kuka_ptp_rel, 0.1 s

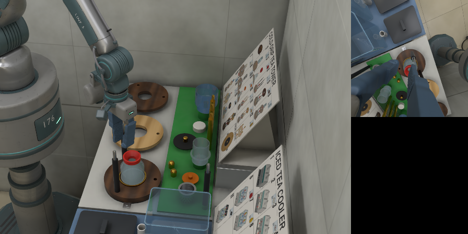R joints 14 26 116 0 38 -81, 495 -115 242, 0 -1 -100, -92 38 -1, 27. Torso joints 238. Base. Camera 1069 -1076 1213, -30 72 -63, 92 40 2

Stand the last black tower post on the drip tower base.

PTP_REL {A1 -1.06, A2 1.34, A3 -3.93, A4 -0.01, A5 2.53, A6 0.77}
GRIP(29.7)
